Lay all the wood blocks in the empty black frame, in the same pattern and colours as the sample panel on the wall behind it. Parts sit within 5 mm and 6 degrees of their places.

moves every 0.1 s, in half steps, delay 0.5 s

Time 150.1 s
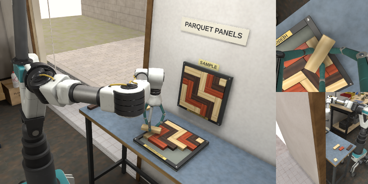C527 R525683504500600501542500591043t500471700i523514699m477514699e490598416

R496498499498504499500
hold
hold
hold
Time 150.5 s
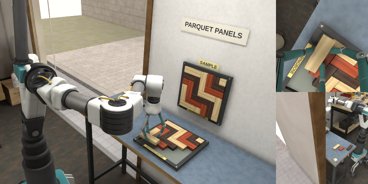C527 R523685491500600500569500572043t500471700i523514699m477514699e485602408

hold
hold
hold
hold
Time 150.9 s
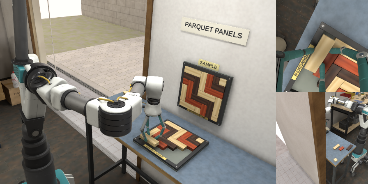C527 R523685490500600500571500570043t500471700i523514699m477514699e485602408

hold
R496502501506500495500
R494504500509500492500
R490508499512500489500
R490508499512500487500
R490510499512500489500
R489510501509500490500
hold
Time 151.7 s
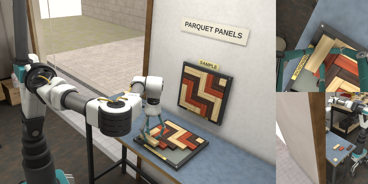C527 R523685490501600501571499570043t500471700i523514699m477514699e484602407

hold
hold
R497498501
hold
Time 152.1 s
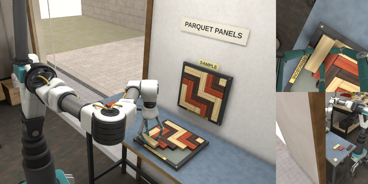C527 R522687490507599508571489570043t500471700i523514699m477514699e480606402

hold
R497498501t500503499i500498500m500498500
R497500501t500500499i500500501m500500501
Rt500499500i501500500m499500500
Rt500499501i502501500m498501500
R498494499t500498500
R498490499t500498500i503501500m497501500
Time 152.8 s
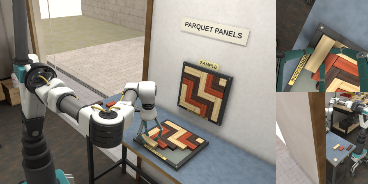C527 R522688491509599509570487570043t500471700i524514699m477514699e479607400

R498484499i503501500m496502500
R497480503i503501500
R497476522
R498478547499502502500m499500500
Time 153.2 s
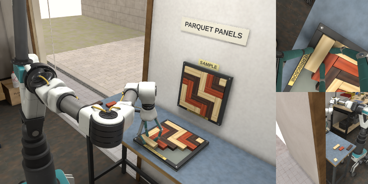C527 R522689491509599509570487570046t500469700i525515700m476515699e479607400

R499484588497504503500
R500490626497504503500e582444612
R500494653497504503500e590440640
R501496664496506505500e583442656
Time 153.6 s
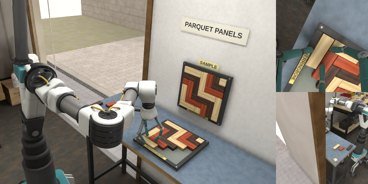C527 R522686491509599509570487570053t500467700i528516700m472517699e479606401

R499498663496506505500e571452661
R501496664496506505500
R499496663497506503500
R498496665497506503500
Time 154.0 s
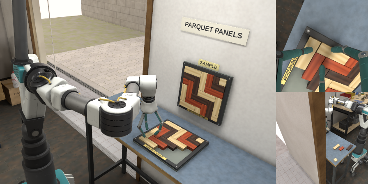C527 R522684503508599508572489569053t500467700i529517700m471517699e487601411

R498498665497506503500e521496666
R499498663497506503500e508500666
R500502653499506504500e498506659
R499508636499504504500
